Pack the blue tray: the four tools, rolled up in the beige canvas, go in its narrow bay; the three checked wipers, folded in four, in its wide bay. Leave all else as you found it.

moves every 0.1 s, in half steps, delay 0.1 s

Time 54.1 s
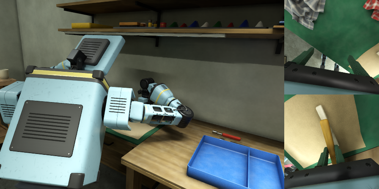C516 R505615531501600500565499576021e555593482 L404590557501600500600500491110e333562544

R466510512501478502500e489492526
R466516512500484500500e489494526
R471524512500492500500e493494518
R476530510e498494510
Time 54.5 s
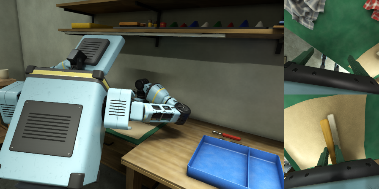C516 R498619534501600500554499584021e553591487 L404590557501600500600499491110e333562544

R483528507e497496508
R490522507e498498505
R495512504
R498502501
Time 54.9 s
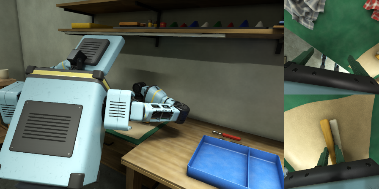C516 R495624535500600500554500584021e552591488 L404590557501600500600499491110e333562544

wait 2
R500500500
R500502500
R500504500
R500504500
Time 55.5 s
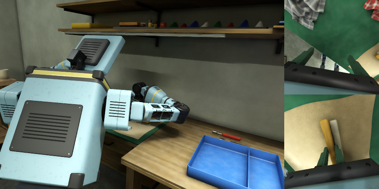C516 R495624535500600500554500584021e552591488 L404590557501600500600499491110e333562544

R500504500
R500504500
R499504498
R499504498
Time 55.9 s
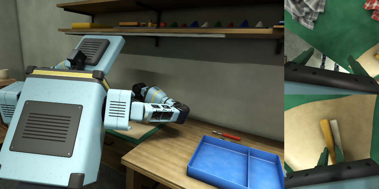C516 R495625535500600500554500584021e552591488 L404590557501600500600499491110e333562544

R500504500
R500504500
hold
R502504499
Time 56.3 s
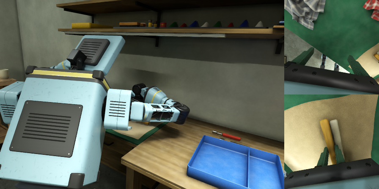C516 R495626535500600500555500584021e552592488 L404590557501600500600499491110e333562544

R500504500
hold
R500500500
hold
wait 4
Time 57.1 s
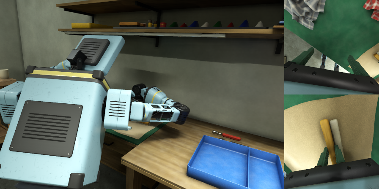C516 R495626535500600500555499584021e552592487 L404590557501600500600499491110e333562544

R500500500500500500514
R500500500500500500509
hold
hold
hold
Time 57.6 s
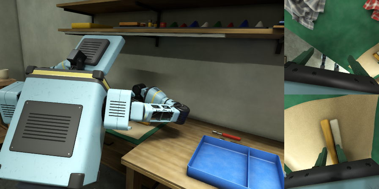C516 R495626535500600500555499584030e552592487 L404590557501600500600499491110e333562544

hold
R500482500e500484504
R502460499e500470506
R509440496e504460500
R519434490e509456490
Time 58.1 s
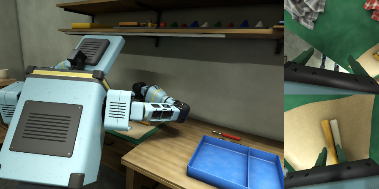C516 R495620535501600500555499584030e553586488 L404590557501600500600499491110e333562544

R545452479e520462459
R572474470500500500503
R584490462
R586496462
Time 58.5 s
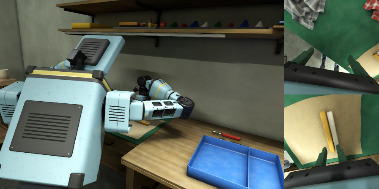C516 R507611529500600501554499584030e559580473 L404590557501600500600499491110e333562544

R587498463
R585500464498500501505
R584500462
R584498462
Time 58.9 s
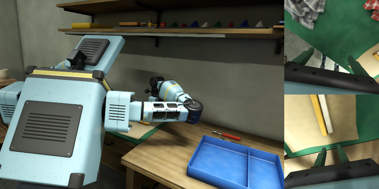C516 R526611521500600500554500584035e561576453 L404590557501600500600499491110e333562544

R586498462
R587500463
R585500464e491488439
R586498462499502498503e490492446
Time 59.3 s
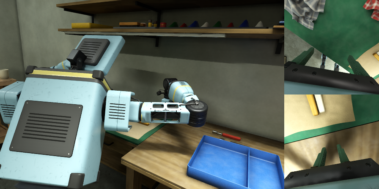C516 R545611513500600500554500584035e560572437 L404590557501600500600499491110e333562544

R584498462e489492455
R584498462e489492459
R584498462e490494467
R586500462
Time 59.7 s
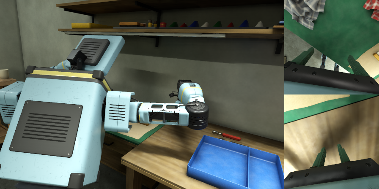C516 R564610505500600500555500583038e558571428 L404590557501600500600499491110e333562544

R585500464
R586498462500500500504
R586498462
R584500462
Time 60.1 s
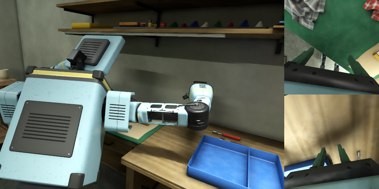C516 R583610496499600500555500584042e556569425 L404590557501600500600499491110e333562544

R585500464
R587498463e505508513
R584498462
R584500462499502498503
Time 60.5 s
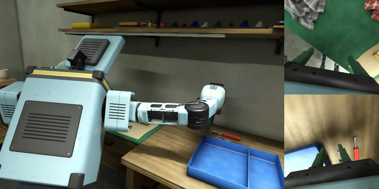C516 R602610488499600500555500584042e557570427 L404590557501600500600499491110e333562544

R581508466
R577516467499500498500
R564528471
R551538476
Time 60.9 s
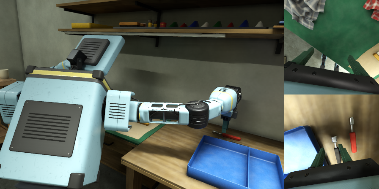C516 R620612480499600500555500583045e559571435 L404590557501600500600499491110e333562544

R536540483
R527538486
R519528490
R515520494
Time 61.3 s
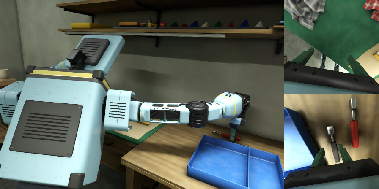C516 R627621476500600500555500583045e560573438 L404590557501600500600499491110e333562544

R507510497
R502504499
R500500500
hold
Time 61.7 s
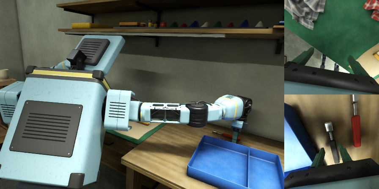C516 R628623476500600500555500583045e560573439 L404590557501600500600499491110e333562544

R500502500
R502512504
R504522505
R504524505
R502520504
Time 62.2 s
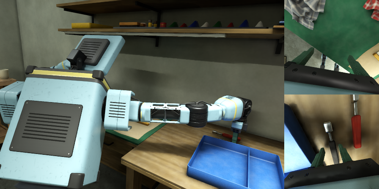C516 R629626476500600500555500583045e561574440 L404590557501600500600499491110e333562544

R500510500
R500502500
hold
hold
R500500500500500500464
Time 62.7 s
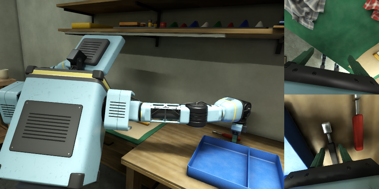C516 R629628477500600500556500583045e561574440 L404590557501600500600499491110e333562544

hold
hold
hold
hold
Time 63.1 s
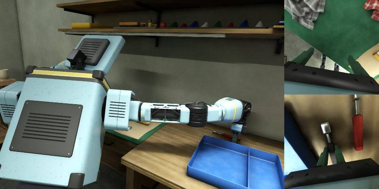C516 R629628477500600500556500583021e561574440 L404590557501600500600499491110e333562544

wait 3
R499482503
R496460506
R491440510
R482430514
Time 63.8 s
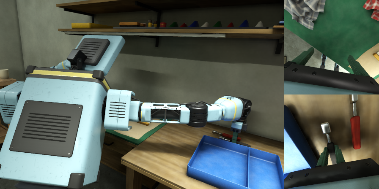C516 R629622477500600500555500583021e561573441 L404590557501600500600499491110e333562544

R459442526
R438460533e493494462
R424480536e490498456
R417496539
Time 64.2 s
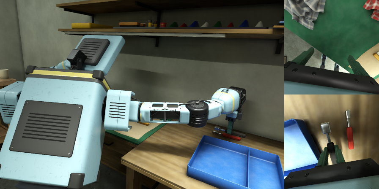C516 R618611483501600500555499583021e559571434 L404590557501600500600499491110e333562544

R415502540
R415502540
R415502540
R415504540
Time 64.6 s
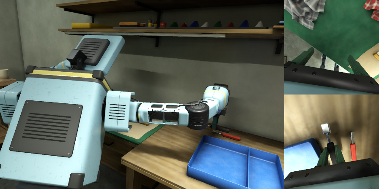C516 R600611492501600500555500583021e558570428 L404590557501600500600499491110e333562544

R415504540
R415502540
R415502540e504512509
R415502540
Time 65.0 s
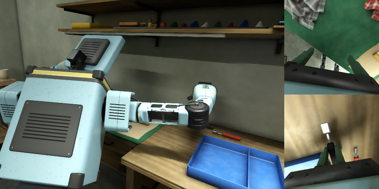C516 R581611500501600500556500583021e558571428 L404590557501600500600499491110e333562544

R415500540
R415500540
R417502539
R417502539
